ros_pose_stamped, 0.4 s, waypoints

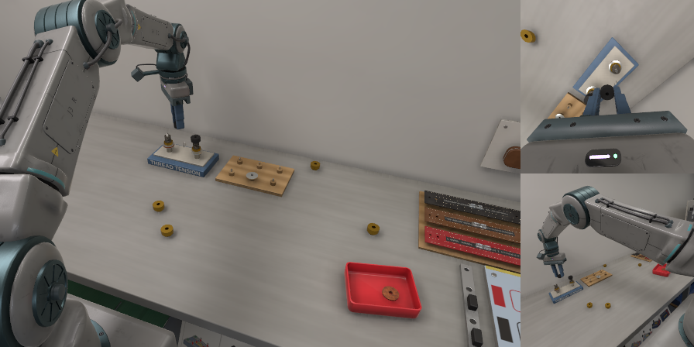R 718 179 946, -1 0 -100, 69 72 -1, 24. Base. Camera -73 -326 1435, 77 26 -58, 33 -94 3
pose: {position: {x: 0.7180, y: 0.1789, z: 0.9460}, orientation: {x: -0.374, y: -0.928, z: 0.003, w: 0.003}}
gripper: {position: 0.0245}
base: {forward: 0.0000, left: 0.0000, turn_left: 0.000}

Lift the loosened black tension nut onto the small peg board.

pose: {position: {x: 0.7286, y: 0.1241, z: 0.9467}, orientation: {x: -0.156, y: -0.988, z: 0.005, w: 0.002}}
gripper: {position: 0.0185}
